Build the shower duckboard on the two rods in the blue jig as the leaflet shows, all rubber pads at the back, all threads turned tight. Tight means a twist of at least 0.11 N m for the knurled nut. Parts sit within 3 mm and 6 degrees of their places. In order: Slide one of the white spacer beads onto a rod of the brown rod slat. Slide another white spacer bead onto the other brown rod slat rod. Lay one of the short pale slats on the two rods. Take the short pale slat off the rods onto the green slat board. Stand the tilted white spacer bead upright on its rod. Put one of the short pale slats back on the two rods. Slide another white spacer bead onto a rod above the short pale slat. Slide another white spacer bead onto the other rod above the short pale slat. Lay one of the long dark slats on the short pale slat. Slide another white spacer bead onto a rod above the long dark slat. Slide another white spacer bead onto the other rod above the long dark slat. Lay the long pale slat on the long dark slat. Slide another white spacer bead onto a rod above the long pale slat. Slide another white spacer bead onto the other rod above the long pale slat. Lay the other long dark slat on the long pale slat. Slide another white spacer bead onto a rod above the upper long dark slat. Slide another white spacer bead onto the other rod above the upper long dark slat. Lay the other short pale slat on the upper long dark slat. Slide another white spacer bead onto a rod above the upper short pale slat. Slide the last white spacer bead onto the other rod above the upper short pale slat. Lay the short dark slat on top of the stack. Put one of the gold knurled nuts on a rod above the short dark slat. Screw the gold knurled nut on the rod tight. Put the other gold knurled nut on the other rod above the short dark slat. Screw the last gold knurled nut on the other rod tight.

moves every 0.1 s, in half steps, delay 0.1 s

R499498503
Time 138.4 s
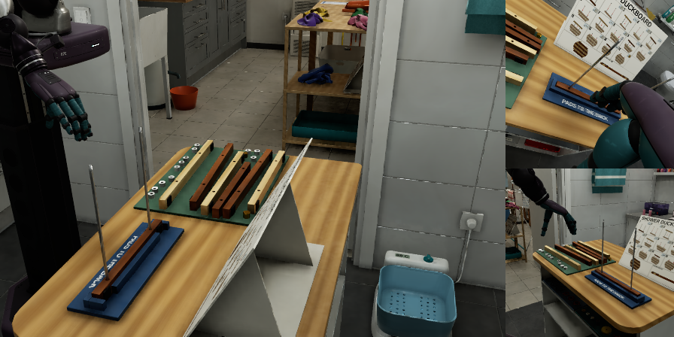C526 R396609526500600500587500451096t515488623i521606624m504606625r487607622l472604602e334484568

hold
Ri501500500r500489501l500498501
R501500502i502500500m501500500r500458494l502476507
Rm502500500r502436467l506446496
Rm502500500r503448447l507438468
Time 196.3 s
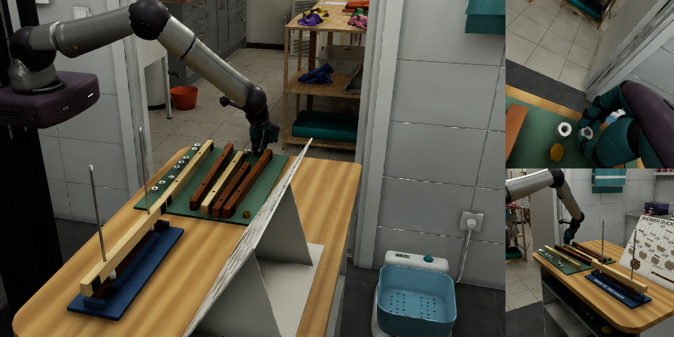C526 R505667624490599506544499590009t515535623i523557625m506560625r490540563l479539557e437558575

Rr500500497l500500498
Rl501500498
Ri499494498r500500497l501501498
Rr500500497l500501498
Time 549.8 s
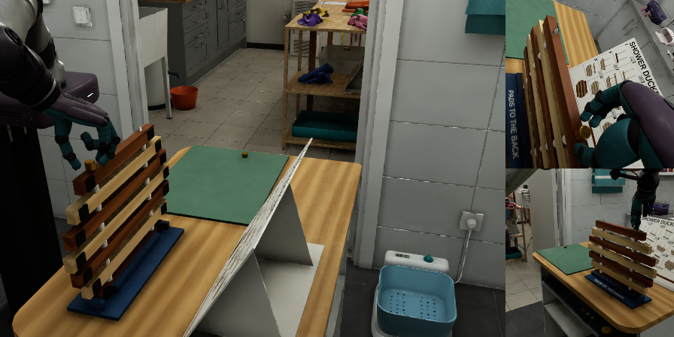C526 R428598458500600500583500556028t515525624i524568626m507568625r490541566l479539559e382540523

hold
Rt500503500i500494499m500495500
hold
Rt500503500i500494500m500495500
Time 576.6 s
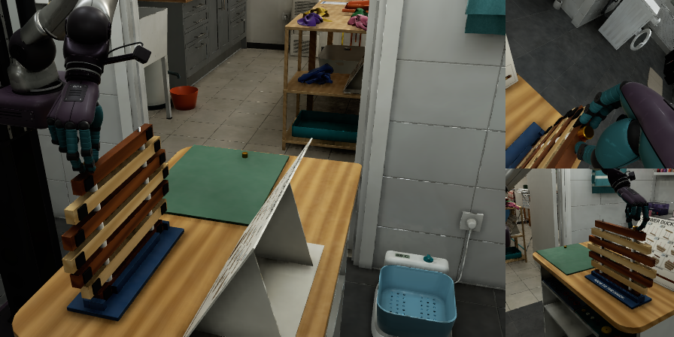C526 R429598459500600500492500400032t514524625i524570626m507572626r490540566l478540558e420527573

Rl500500501
hold
hold
hold
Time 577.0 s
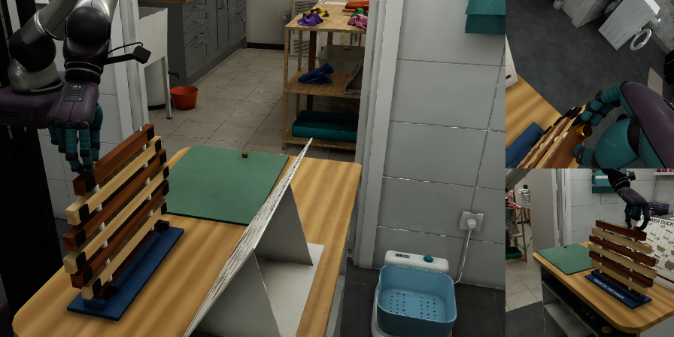C526 R429598459500600500492500400032t514524624i524570626m506571626r490540566l478540559e420527573

hold
hold
hold
hold
R496500500
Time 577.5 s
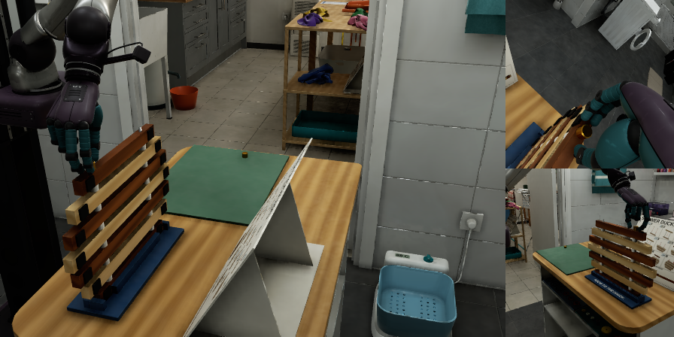C526 R429598459500600500492500400032t514524624i524570626m506571626r490540566l478540559e420527573

hold
hold
R498500501
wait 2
R499486503t501502500i500498500m500497500
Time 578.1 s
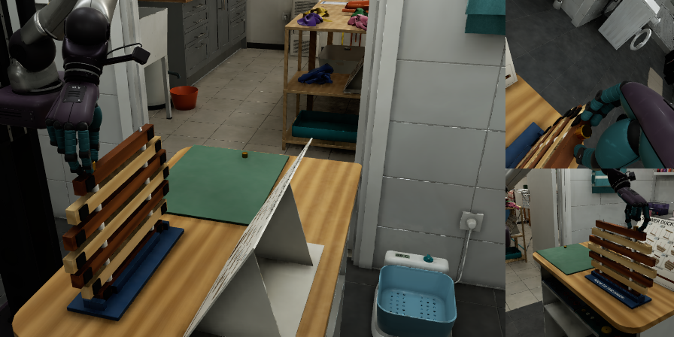C526 R428599458500600500492500400032t514524624i524570626m506571626r490540566l478540559e420527572

R500472504t501505499i500496499m500497499
R505454509t500502500i500498500m500497500
R511448517500498500500t501507499i500496499m500496499r500500499
R528464534500490500500t500498500i500501500m500501500r499500500
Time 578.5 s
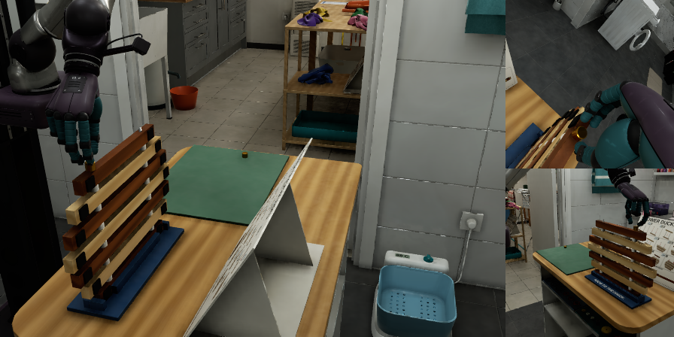C526 R429592460500600500492500400025t515527624i524567625m506567625r490540566l478540559e419525574

R544492556500484500500t500499500m500501500r500500501
R562520575500478500500r500500501
R573534586500476500500
R577542593500474500500l501499500e504492563
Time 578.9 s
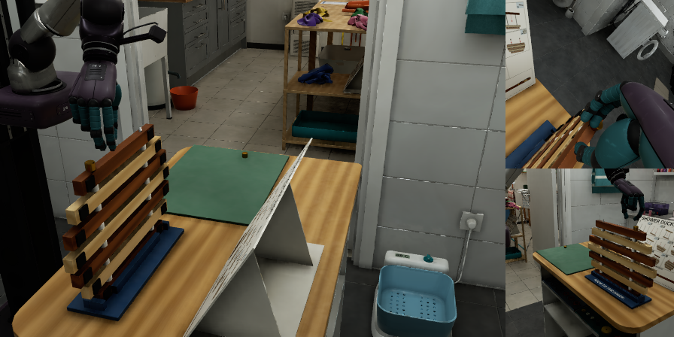C526 R440593472500600500504500400026t515526624i524568625m506568625r490540567l478540559e418521584

R576542595500472500500e503494561
R573544599502472499500
R570544602502472499500
R562546605500472500500
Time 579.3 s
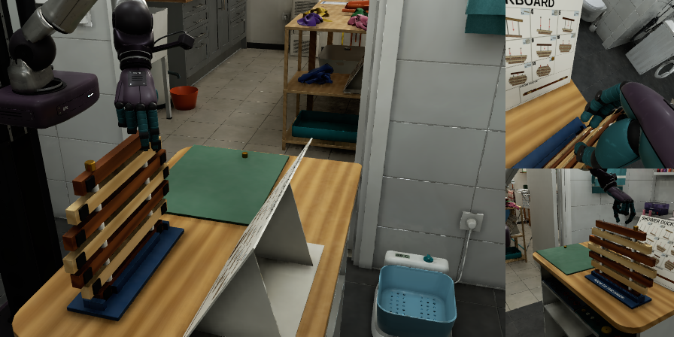C526 R454602489500600500522500402027t515526624i524568625m506568625r490540567l479539559e418519595

R558546609500472500500
R550546612500472500500
R544546614502472499500
R537546616502472499500
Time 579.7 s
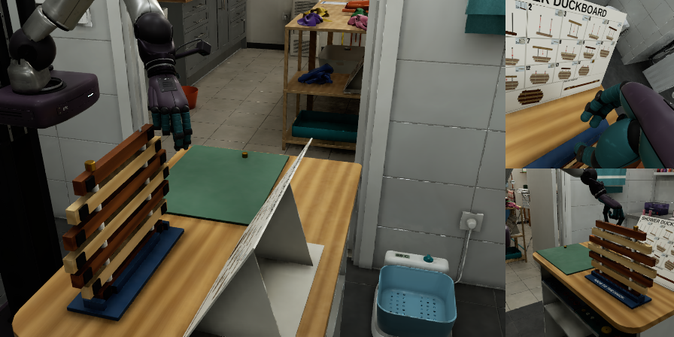C526 R465611512500600500541500409027t515526624i524568625m506568625r490540567l479539559e415517604

R533546618500472500500
R531546619500472500500
R531546619500474500500
R532546616502474499500
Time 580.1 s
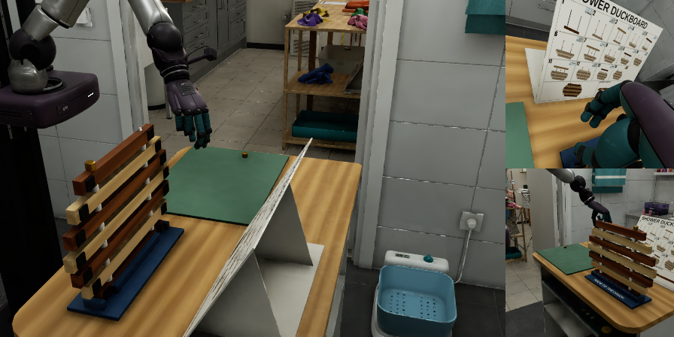C526 R471620534500600499556500417027t515526624i524568625m506568625r490540567l479539559e411515611

R532546616502472499500
R531546617502472499500
R531546617500472500500
R531546619500474500500
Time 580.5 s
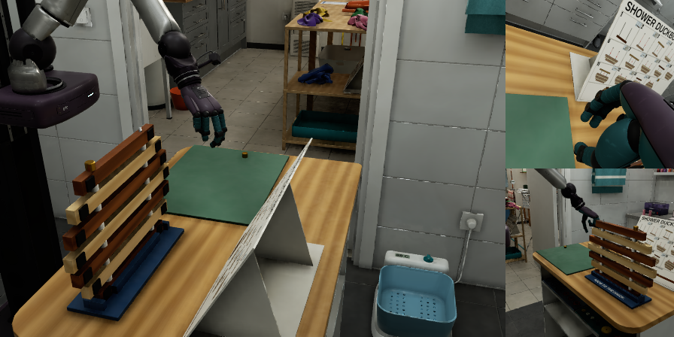C526 R477629556499600500570500428027t515526624i524568625m506568625r490540567l479539559e410516617

R533546618500472500500
R531546619502472499500
R532546616502472499500
R532546616502474499500
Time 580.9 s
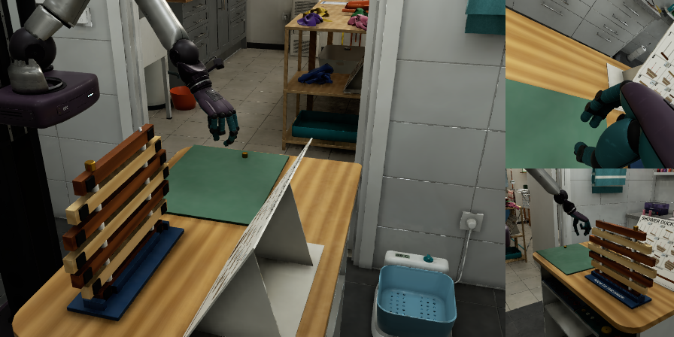C526 R482636575499600500580500440027t515526624i524568625m506568625r490540567l479539559e411519624

R531546619502472499500
R531546617499472498500
R531546617499472498500
R531546617502474499500
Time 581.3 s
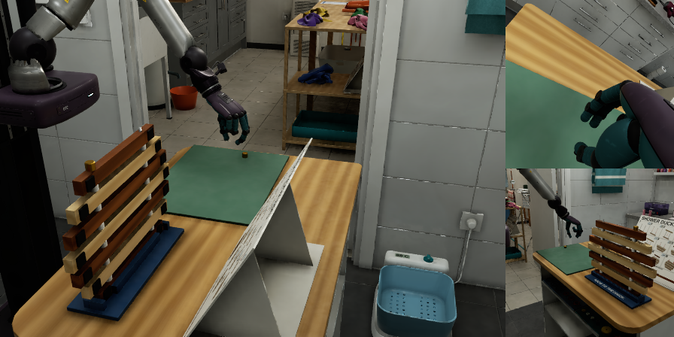C526 R489646599500600499590500456027t515526624i524568625m506568625r490540567l479539559e413525631

R530546615502474499500
R529552600502476499500
R522556583500480500500
R513550553500488500500
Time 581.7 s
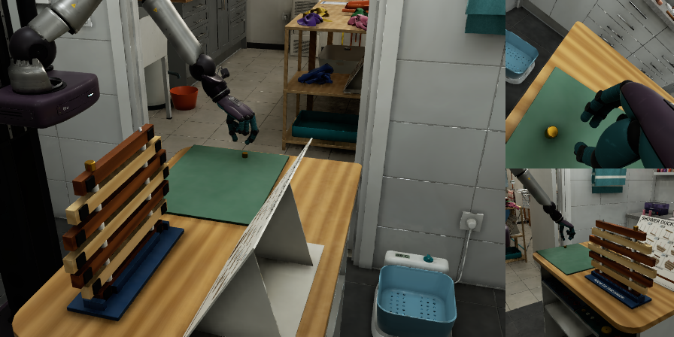C526 R495656617499600500595501469027t515526624i524568625m506568625r490540567l479539559e416533638

R505538526
R501522508501498497500
R498510501
hold
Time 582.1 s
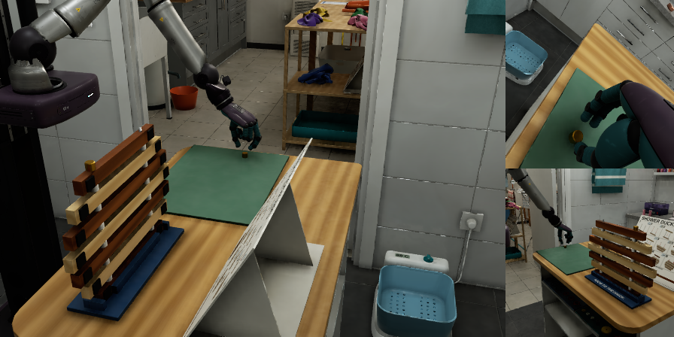C526 R495660619500600500596500471027t515526624i524568625m506568625r490540567l479539559e418537639

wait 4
R499498496
hold
hold
hold
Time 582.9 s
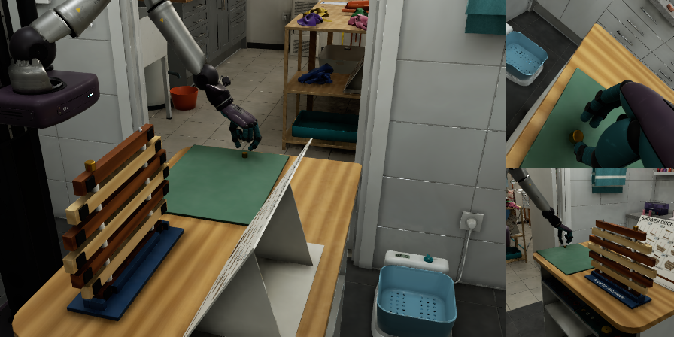C526 R495660619500600500596500471027t515526624i524568625m506568625r490540567l479539559e418537638

R496504495500498500500
R495512493
R498522494
R499526498
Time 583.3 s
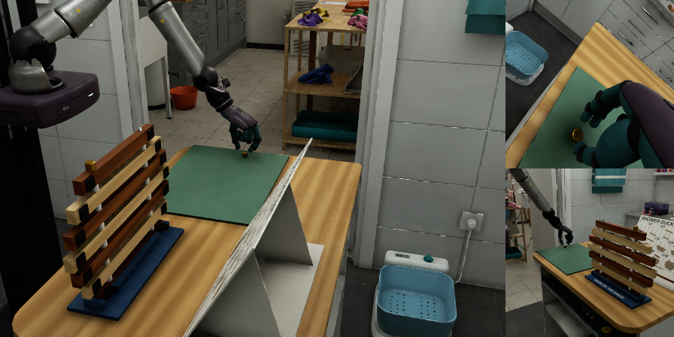C526 R495662618500600500596500472027t515526624i524568625m506568625r490540567l479539559e420538637

R497526499
R497520499
R497512499
hold
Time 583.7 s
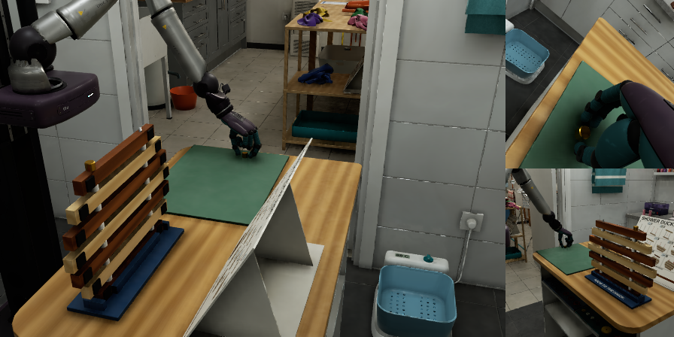C526 R495667618500600500596500472027t515526624i524568625m506568625r490540567l479539559e422541636

hold
R497498499t500503500i500496500m500495500
hold
Ri500496500m500495500
Rt500503500i500496500m500495500
